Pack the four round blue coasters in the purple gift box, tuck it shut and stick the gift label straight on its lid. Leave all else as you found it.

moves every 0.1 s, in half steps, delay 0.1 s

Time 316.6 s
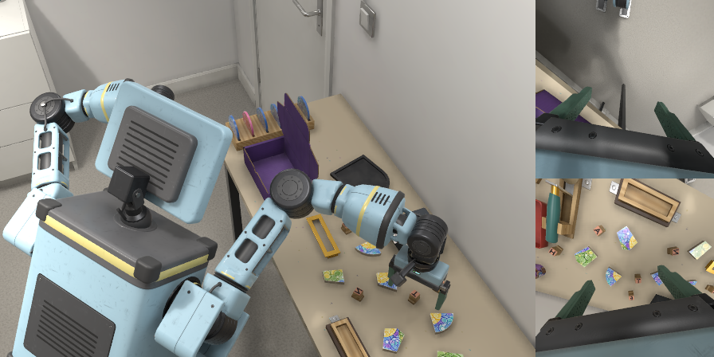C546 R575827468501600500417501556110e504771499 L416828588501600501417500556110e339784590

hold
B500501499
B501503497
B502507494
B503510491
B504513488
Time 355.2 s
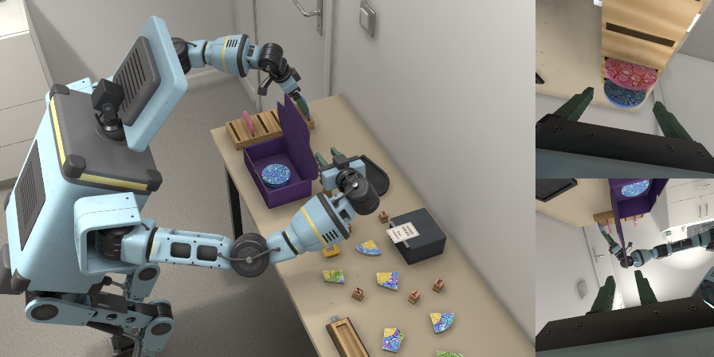C546 R526803566465518592407502464035e477819493 L511845674540590516463500593104e412799675

L503498499
L503498499
hold
L501500498
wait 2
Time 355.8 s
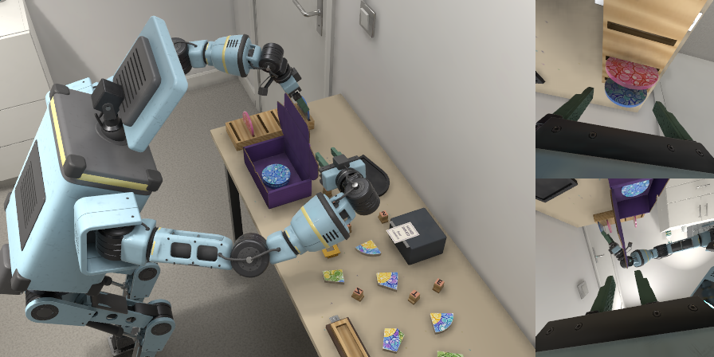C546 R526803566465518592407502464035e477819493 L512844673540590516463500593104e413798674

L511526505
L519552512501498498500
L519556512
L516542508498500499494
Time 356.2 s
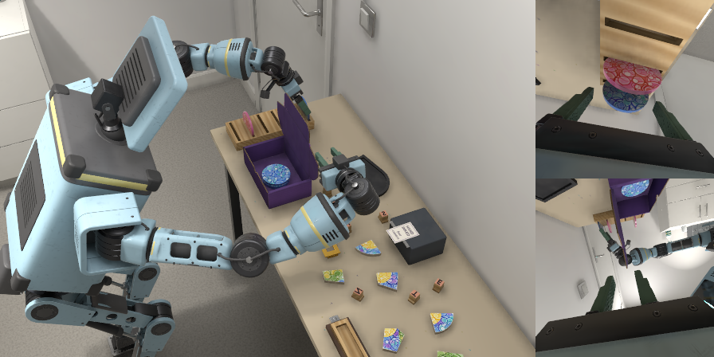C546 R526803566465518592407502464035e477819493 L514851675540590517463500593104e415803672

L509526505
L504514502
L502504501
hold
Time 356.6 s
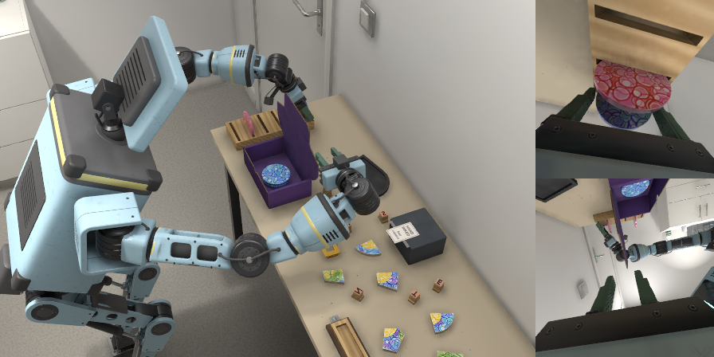C546 R526803566465518592407502464035e477819493 L516856676541590516463500593098e416805671

hold
L500500500500500500486
hold
hold
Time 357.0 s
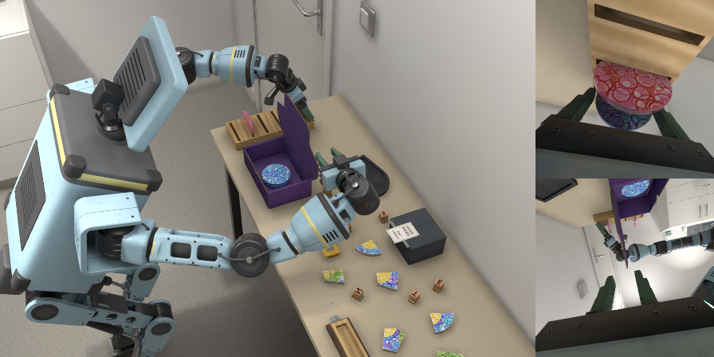C546 R526803566465518592407502464035e477819493 L516856676541590516463500593096e416805671

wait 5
L499500502
hold
hold
hold
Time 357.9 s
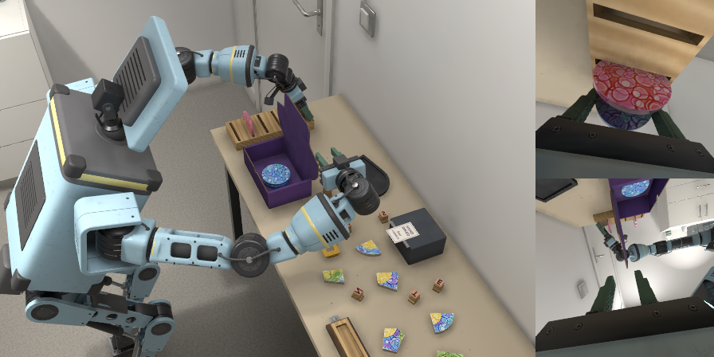C546 R526803566465518592407502464035e477819493 L516856676541590516463500593089e416805671

R486502533 L500454500500500500506
R470504568499500502500 L498408499
R462506584498500504500 L489384495
R467506575500500504500e498512517 L476398490e482442509
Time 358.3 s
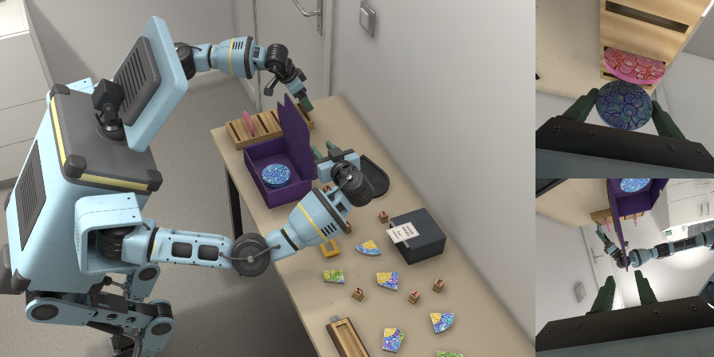C546 R523803575464518592407501463035e477821495 L515844676541590516463501593089e416801671

R478504547e497516523 L453432478
R492500516499500502500 L429466468502500501500
R499500502 L412490462499500506500
L399496456494500512500
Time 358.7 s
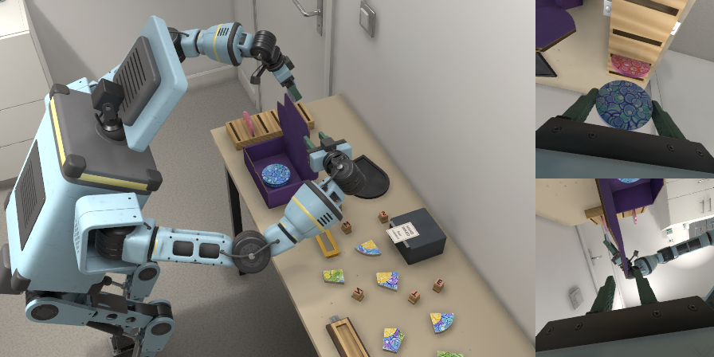C546 R519804584464517592407499463035e476824500 L504831671541590517463500593089e408791677

L395502451492500516500
L394502448493500519500
L412504435493502519500
L441504414492502521500
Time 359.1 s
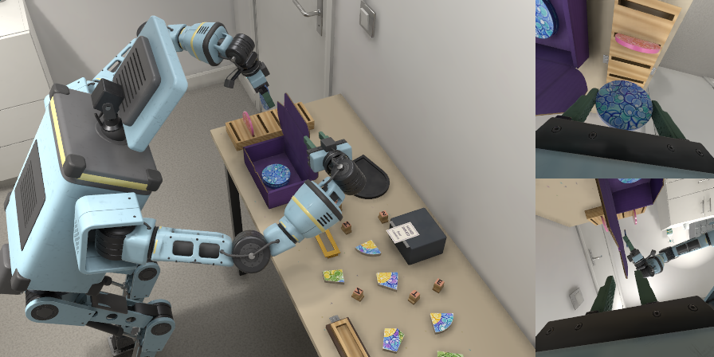C546 R519804584464517592407499463035e476824499 L480831659529595512463500593089e395789687

L472508396492500521500e538486470
L501508388493500519500e561486450
L514508388493500519500e569490439
L518510388491500518500
